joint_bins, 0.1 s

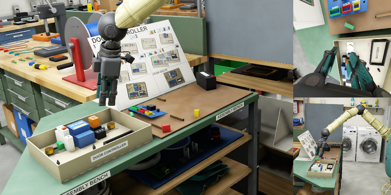R joints 133 7 35 87 -44 -44 -19, 870 12 118, 27 8 -96, -88 43 -22, 37. Torso joints 541. Camera -14 570 487, 72 -59 -35, -66 -75 -10

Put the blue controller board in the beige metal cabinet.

133 129 116 133 135 137 155 85 129
